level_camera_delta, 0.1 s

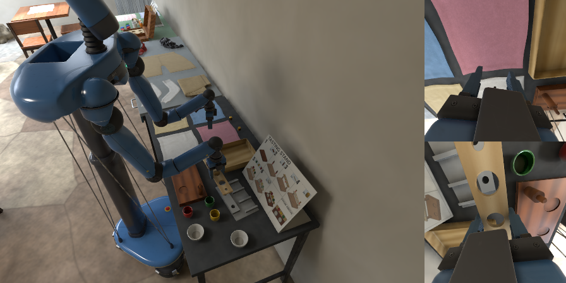R -10 1066 888, 1 100 0, -92 1 -40, 55. L -48 1061 1310, 0 100 0, 1 0 -100, 56. Base. Camera 2015, -2 68 73, 100 3 0

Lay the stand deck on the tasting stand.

R470500513500502501490 B500500500
